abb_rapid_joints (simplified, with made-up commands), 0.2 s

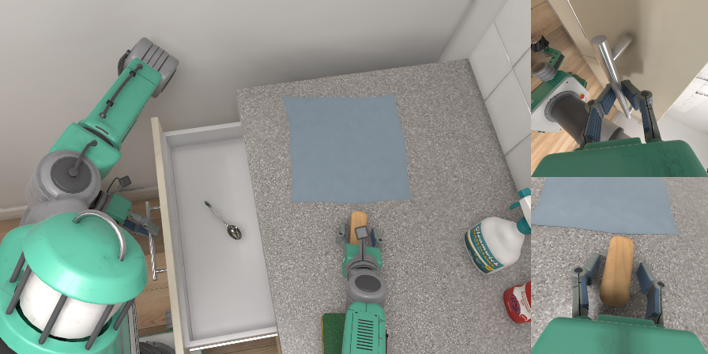R joints 101 -11 44 69 23 -6 96, 575 199 170, 25 74 -63, 95 -33 -1, 59. L joints 58 57 3 133 101 -89 49, 106 320 33, 71 -44 -55, 61 0 79, 9. Torso joints 365. Camera 280 -65 1289, 9 36 -93, 98 -18 3
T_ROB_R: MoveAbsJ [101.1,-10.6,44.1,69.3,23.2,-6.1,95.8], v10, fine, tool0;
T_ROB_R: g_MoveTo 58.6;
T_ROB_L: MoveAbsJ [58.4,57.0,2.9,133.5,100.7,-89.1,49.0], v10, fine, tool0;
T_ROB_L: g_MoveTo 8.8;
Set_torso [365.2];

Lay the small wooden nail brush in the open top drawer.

T_ROB_R: MoveAbsJ [101.3,-10.6,44.1,69.6,23.2,-6.0,95.8], v10, fine, tool0;
T_ROB_R: g_MoveTo 18.6;
T_ROB_L: MoveAbsJ [58.4,56.9,3.0,133.5,100.8,-88.9,48.9], v10, fine, tool0;
T_ROB_L: g_MoveTo 0.0;
